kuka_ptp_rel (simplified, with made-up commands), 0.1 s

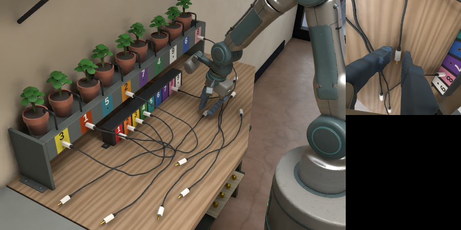R joints 15 15 129 7 19 76, 484 -115 46, 29 -4 -96, 95 -13 29, 24. Torso joints 60. Base. Camera -8 1009 886, 39 -71 -58, -87 -49 1

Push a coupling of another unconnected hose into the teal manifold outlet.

PTP_REL {A1 0.29, A2 0.63, A3 -0.05, A4 1.99, A5 -0.38, A6 -3.84}
